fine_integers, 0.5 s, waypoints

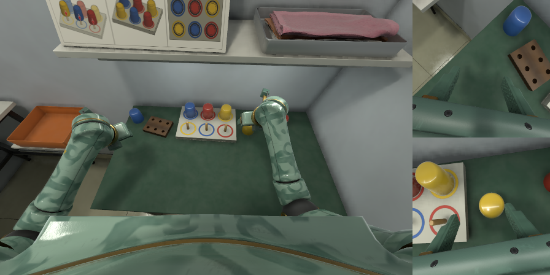R 516 -185 96, 50 2 -86, 6 -100 1, 76. L 418 331 119, 44 24 -87, 49 -87 1, 70. Base. Head 0 58. Camera 120 0 605, 53 0 -85, 0 -100 0
51623,-18484,9560,-30244,-955,-8174,7630,41814,33135,11896,-28221,-7422,-7611,7034,0,0,0,6,10123

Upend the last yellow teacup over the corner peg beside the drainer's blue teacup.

51156,-20601,8966,-30276,-747,-8182,7630,41813,33142,11896,-28216,-7424,-7612,7034,-6,12,6,3,10123
